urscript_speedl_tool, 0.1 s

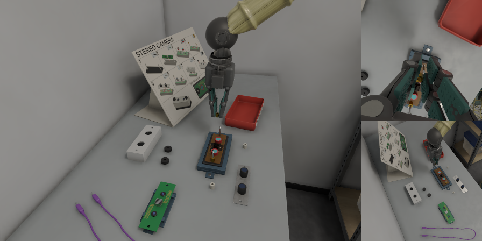R 102 385 662, 0 100 0, 96 0 -29, 11. Camera 498, -3 54 84, 100 5 0

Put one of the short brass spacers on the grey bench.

speedl(in_tool([0.107, -0.126, 0.122, 0.00, 0.00, 0.00]), a=5)
rq_move(238)
